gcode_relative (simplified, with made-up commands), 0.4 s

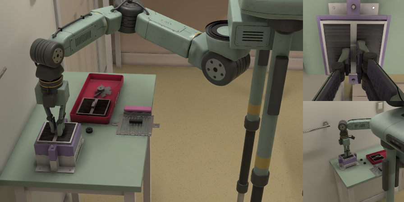R 712 142 841, 0 0 -100, -100 -1 0, 9. Base. Camera 328 1284 1690, 8 -84 -54, -100 -9 0

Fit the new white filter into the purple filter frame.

G91 G1 X0.5 Y-0.2 Z-14.7 A0.0 B0.0 C0.0 S0.0
